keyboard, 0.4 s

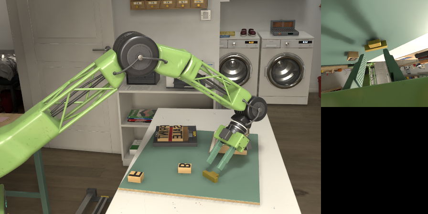R 163 600 1090, -58 72 -38, 56 1 -83, 44. Base. Camera 651, -1 33 94, 100 3 0

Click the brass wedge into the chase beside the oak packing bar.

> d1 f4 s4 k1
